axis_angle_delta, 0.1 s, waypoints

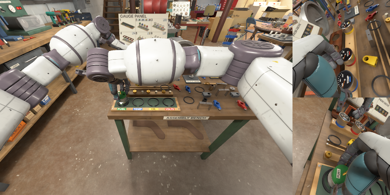R 693 134 70, 0 0 -100, 96 -26 0, 43, tips 21 19 153, 30 83 155, 5 82 154. L 940 132 113, 0 0 -100, -35 94 0, 69, tips 21 -13 153, 30 -103 155, 6 -102 154. Base. Head 0 43. Camera 262 0 448, 73 0 -68, 0 -100 0

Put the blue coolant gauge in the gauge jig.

right position: 0.2 -0.2 -0.8; rotation: 0.80 0.54 0.27 1.9; gripper: 2.9; thumb: 0.2 2.4 -0.4; index: 0.0 -1.6 -0.4; middle: 0.0 -0.7 -0.3
left position: 0.0 0.0 -1.5; gripper: 6.9; thumb: 0.0 -0.1 0.0; index: 0.0 0.0 0.0; middle: 0.1 0.0 0.0
base: 0.0 0.0 0.0
head: 0.6 0.3
